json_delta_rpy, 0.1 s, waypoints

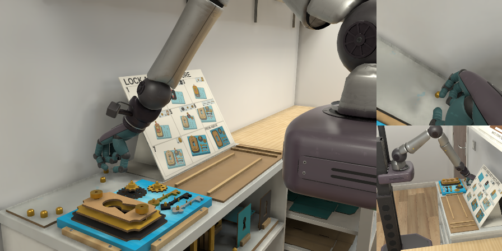R 631 -23 38, 0 12 -99, 100 -1 0, 10, tips 17 29 106, 18 64 108, 6 43 73, -10 40 66, -21 39 59. Base. Camera 7 582 346, 53 -82 -22, -84 -55 0

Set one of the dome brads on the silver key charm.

{"arm": {"position": {"x": 32.4, "y": -4.1, "z": -11.3}, "rotation": {"roll": 1.2, "pitch": -0.2, "yaw": 0.5}, "thumb": {"thumb_x": 0.1, "thumb_y": 0.1, "thumb_z": -0.1}, "index": {"index_x": -0.4, "index_y": 1.0, "index_z": -0.3}, "middle": {"middle_x": -0.7, "middle_y": 0.5, "middle_z": 0.5}, "ring": {"ring_x": -0.1, "ring_y": 0.1, "ring_z": -0.7}, "little": {"little_x": 0.7, "little_y": -0.1, "little_z": 0.5}}, "base": {"forward": 0.0, "left": -0.2, "turn_left": 0.0}}
